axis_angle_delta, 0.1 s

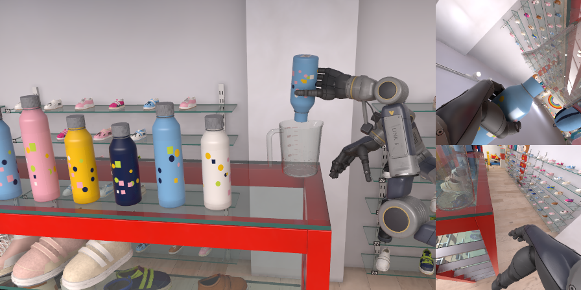R 406 -268 1429, 18 46 -87, 84 -53 -11, 96, tips 15 -12 123, 21 106 124, 4 106 125, -13 107 122, -28 104 102. L 573 -145 1724, 99 13 4, -13 99 -1, 48, tips 18 -13 124, 20 -76 125, 4 -75 125, -13 -76 122, -28 -78 109. Camera 581 937 1888, 19 -94 -28, -98 -19 -4

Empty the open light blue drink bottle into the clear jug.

right position: 0.0 0.0 0.0; rotation: -0.56 -0.83 -0.08 0.1
left position: 0.0 0.0 0.0; rotation: -0.83 0.48 -0.29 0.1; gripper: 3.3; thumb: 0.0 -3.4 -0.7; index: 0.0 2.0 -0.4; middle: 0.0 0.9 -0.2; ring: 0.0 0.4 0.0; little: 0.1 0.3 0.0
